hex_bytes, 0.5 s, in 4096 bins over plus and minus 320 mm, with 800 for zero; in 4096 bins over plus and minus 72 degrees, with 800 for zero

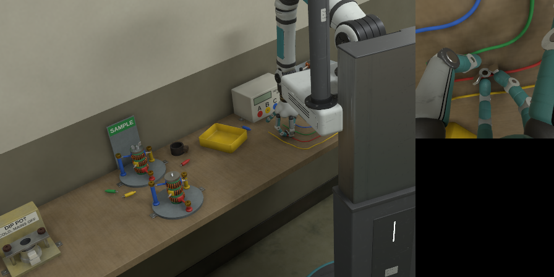R 189 1063 1755, 0 100 0, -52 0 -86, 28, tips 0 -22 146, 111 -36 131, 13 18 146, -13 18 146, -113 -36 129. Base. Camera 1078, -7 51 86, 99 14 0

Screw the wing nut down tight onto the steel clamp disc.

7FD7FF805800800800E0E8008217FE8008008007EB7E57FE80C7E7800800800800800800800
